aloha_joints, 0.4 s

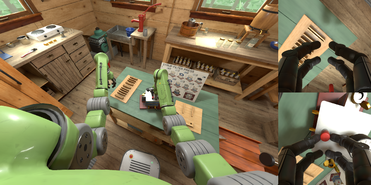R joints -21 32 12 64 127 138 119, 586 -7 153, 1 0 -100, 87 49 1, 16, tips 18 -14 146, 18 18 146, -18 8 144, -18 -11 144. L joints 21 16 54 41 57 -144 -27, 564 382 219, 0 0 -100, -46 89 0, 14, tips 18 15 146, 18 -15 146, -18 -15 147, -18 15 147. Torso joints 796. Base. Camera 108 20 834, 58 14 -80, 24 -97 0
[0.365, 0.273, 0.950, 0.717, 0.999, -2.517, -0.463, 0.11, 0.018, 0.015, 0.146, 0.018, -0.015, 0.146, -0.018, -0.015, 0.147, -0.018, 0.015, 0.147, -0.362, 0.566, 0.208, 1.117, 2.225, 2.406, 2.075, 0.13, 0.018, -0.014, 0.146, 0.018, 0.018, 0.146, -0.018, 0.008, 0.144, -0.018, -0.011, 0.144, 0.796, 0.000, 0.000, 0.000]

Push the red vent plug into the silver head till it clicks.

[0.365, 0.274, 0.948, 0.717, 0.998, -2.516, -0.464, 0.11, 0.018, 0.014, 0.146, 0.018, -0.016, 0.147, -0.018, -0.015, 0.147, -0.018, 0.014, 0.146, -0.362, 0.567, 0.209, 1.115, 2.224, 2.410, 2.072, 0.25, 0.018, -0.021, 0.146, 0.018, 0.027, 0.146, -0.018, 0.023, 0.146, -0.018, -0.023, 0.146, 0.796, 0.000, 0.000, 0.000]
